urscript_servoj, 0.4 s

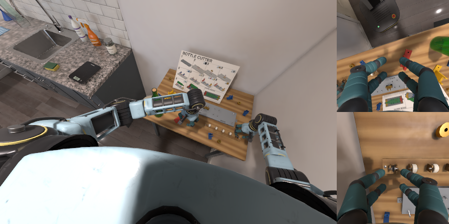R joints 12 28 -6 61 29 -74 -87, 429 -422 52, 0 -1 -100, 20 98 -1, 31, tips 19 -24 131, 19 23 131, -19 23 131, -19 -23 131. L joints 41 7 -71 88 -140 96 130, 383 -40 199, 1 1 -100, 51 86 1, 26, tips 18 21 131, 19 -21 131, -19 -21 131, -19 20 131. Torso joints 945. Base. Camera 115 12 804, 44 10 -89, 22 -98 0
servoj([0.2082, 0.4858, -0.0992, 1.0691, 0.5063, -1.2907, -1.5171]) # right
rq_move(185) # right
set_thumb([0.019, -0.024, 0.131]) # right
set_index([0.019, 0.023, 0.131]) # right
set_middle([-0.019, 0.023, 0.131]) # right
set_ring([-0.019, -0.023, 0.131]) # right
servoj([0.7149, 0.1138, -1.2431, 1.5313, -2.4425, 1.6720, 2.2631]) # left
rq_move(197) # left
set_thumb([0.018, 0.021, 0.131]) # left
set_index([0.019, -0.021, 0.131]) # left
set_middle([-0.019, -0.021, 0.131]) # left
set_ring([-0.019, 0.020, 0.131]) # left
set_torso([0.945])
set_base([0.000, 0.000, 0.0000])

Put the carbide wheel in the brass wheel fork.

servoj([0.2500, 0.4602, -0.1122, 0.9536, 0.5079, -1.2178, -1.5540]) # right
rq_move(184) # right
set_index([0.019, 0.024, 0.131]) # right
set_middle([-0.019, 0.022, 0.130]) # right
set_thumb([0.018, 0.021, 0.132]) # left
set_middle([-0.019, -0.022, 0.131]) # left
set_ring([-0.019, 0.021, 0.131]) # left
set_base([0.000, 0.000, -0.0001])
